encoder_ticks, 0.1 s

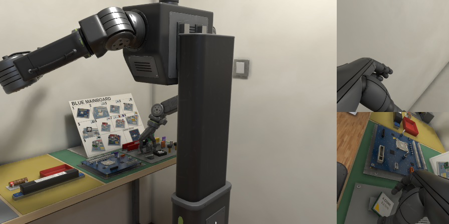R joints 16 49 -53 88 72 -45 -40, 369 -228 841, -20 -9 -98, 46 87 -18, 31, tips 13 10 105, 12 69 105, 5 36 62, -8 34 55, -18 33 50. L joints 53 45 -63 90 17 28 134, 583 72 1306, -12 -98 17, -96 7 -27, 81, tips 13 10 103, 18 -89 104, 3 -89 105, -11 -90 102, -24 -88 86. Torso joints 923. Base. Camera -622 763 1330, 64 -74 -21, -75 -66 2
2226,2600,1445,3045,2869,1532,1589,31,13,10,105,12,69,105,5,36,62,-8,34,55,-18,33,50,2656,2561,1336,3068,2244,2362,3574,81,13,10,103,18,-89,104,3,-89,105,-11,-90,102,-24,-88,86,923,0,0,2048

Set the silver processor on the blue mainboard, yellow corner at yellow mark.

2218,2587,1447,3014,2892,1552,1548,31,13,9,105,13,69,105,5,36,62,-8,33,55,-18,33,50,2656,2561,1336,3068,2244,2362,3574,81,13,10,103,18,-89,104,3,-89,105,-11,-90,102,-24,-88,86,923,0,0,2048
